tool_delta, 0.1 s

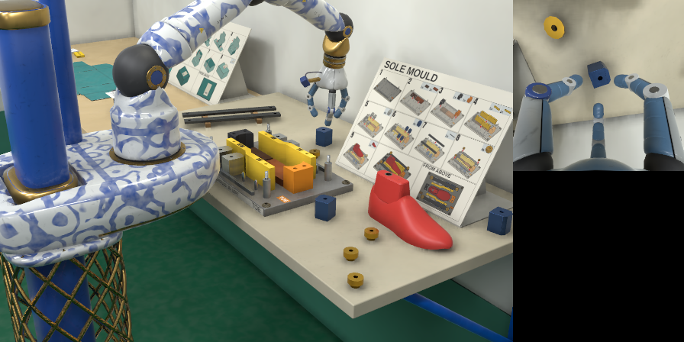R 186 579 1720, -8 99 13, -1 -13 99, 53, tips 0 -35 147, 30 17 147, -30 17 147. Base. Camera 1487, -1 40 92, 100 1 0

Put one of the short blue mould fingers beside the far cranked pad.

R499499500499501485499t500500500i500500500m500500500 B500500500
